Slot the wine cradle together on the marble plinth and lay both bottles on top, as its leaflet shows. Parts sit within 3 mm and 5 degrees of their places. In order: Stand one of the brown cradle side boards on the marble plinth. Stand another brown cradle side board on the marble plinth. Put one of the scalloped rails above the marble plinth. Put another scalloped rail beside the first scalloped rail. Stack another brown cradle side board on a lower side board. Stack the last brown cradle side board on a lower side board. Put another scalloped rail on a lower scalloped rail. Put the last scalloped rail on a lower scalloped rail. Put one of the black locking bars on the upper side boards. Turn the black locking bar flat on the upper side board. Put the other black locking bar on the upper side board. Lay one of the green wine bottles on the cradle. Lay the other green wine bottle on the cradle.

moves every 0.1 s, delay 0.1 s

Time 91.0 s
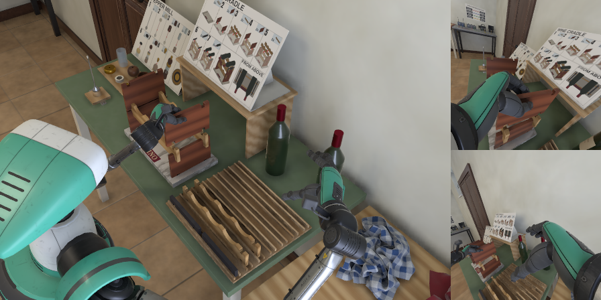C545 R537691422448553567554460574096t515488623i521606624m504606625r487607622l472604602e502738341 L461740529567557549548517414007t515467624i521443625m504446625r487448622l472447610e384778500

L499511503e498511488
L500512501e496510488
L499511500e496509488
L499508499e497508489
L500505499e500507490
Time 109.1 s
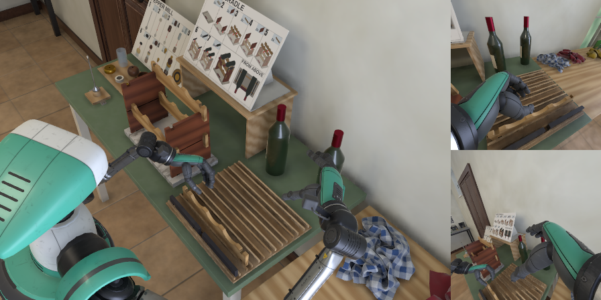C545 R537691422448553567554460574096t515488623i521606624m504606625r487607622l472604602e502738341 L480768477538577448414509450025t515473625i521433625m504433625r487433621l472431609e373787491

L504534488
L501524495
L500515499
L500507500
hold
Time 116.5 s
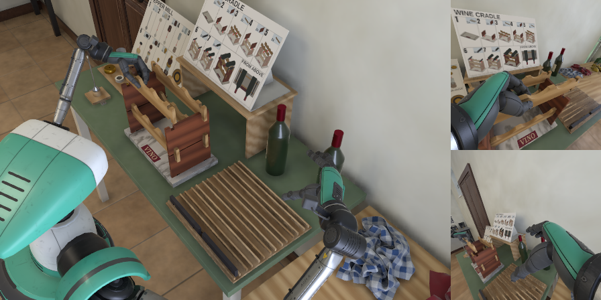C545 R537691422448553567554460574096t515488623i521606624m504606625r487607622l472604602e502738341 L427731559541572444413513452007t515465625i521442626m504444625r488447621l472447609e355753519

L500515501
L500511500
L500508499
L500504500r500501499
L500503500
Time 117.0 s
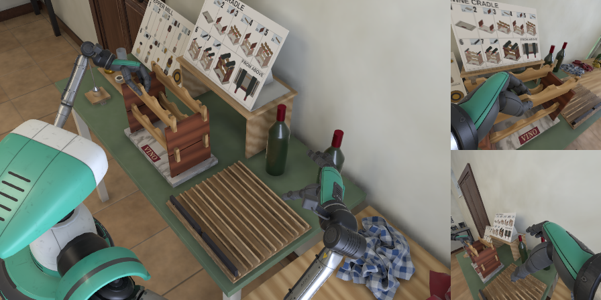C545 R537691422448553567554460574096t515488623i521606624m504606625r487607622l472604602e502738341 L427739560540572443413511453007t515465625i521442626m504444625r488447621l472447609e354757518

L499503500
L498503499
L499503500
L501504500
L501505500
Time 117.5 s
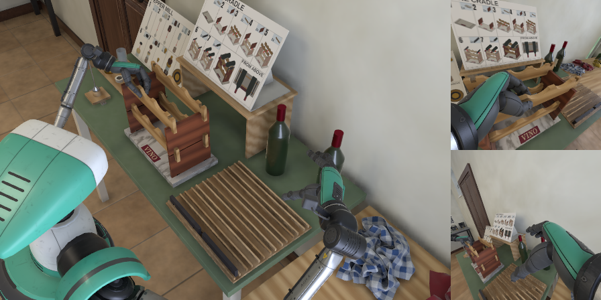C545 R537691422448553567554460574096t515488623i521606624m504606625r487607622l472604602e502738341 L426741560540572444413511453007t515465625i521442626m504444625r488447621l472447609e354758517

L500505500
L500505500
L500504500
hold
hold
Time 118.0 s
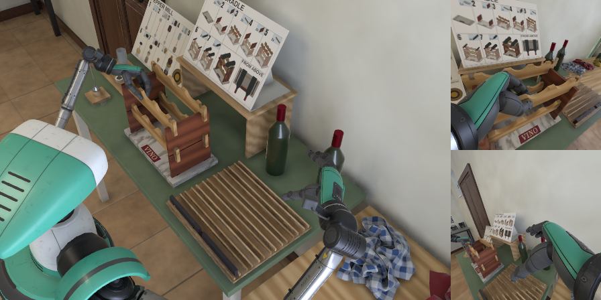C545 R537691422448553567554460574096t515488623i521606624m504606625r487607622l472604602e502738341 L427743560540572443413511453007t515465625i521442626m504444625r488447621l472447609e353759516

Lt500491497i500506498m500502499r500501500
L500500500t500501500i500501500m500501500r500501500
Li500499500m500499500r500499500l500499500
L500499500t500501500i500498500m500498500r500498500l500498500
Lt500501500i500498500m500497500r500497500l500497500
L500497500t500499500i500501500m500499500r500499500l500499500
L500492500t500505500i500495500m500495500r500494500l500494500
L500486499t500507500i500493500m500492500r500492500l500487500
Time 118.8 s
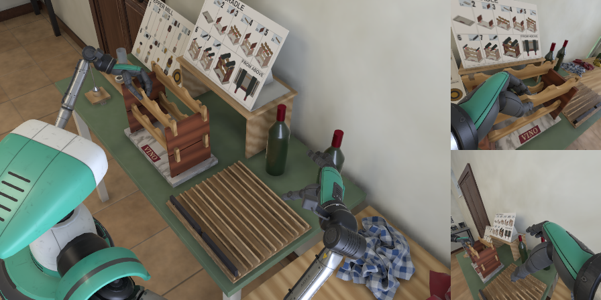C545 R537691422448553567554460574096t515488623i521606624m504606625r487607622l472604602e502738341 L427742560540572443413511453012t515467625i521440626m504441625r488444621l472444609e354759517

L502474495501500501500t500506499i500494499r500491500
L504464489r500493500l500492500
L509460478502499502500l501497500
L514464467503499503500
L519472458504499503500
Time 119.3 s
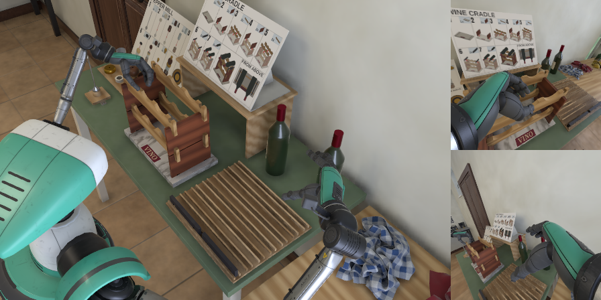C545 R537691422448553567554460574096t515488623i521606624m504606625r487607622l472604602e502738341 L429727554538575446413510452025t515474624i521433625m504433625r488433621l472431609e355753520

L521481453505499503500
L522490450505499504500t500499500
L522497450504499504500
L523503450504499504500
L523508450504499504500
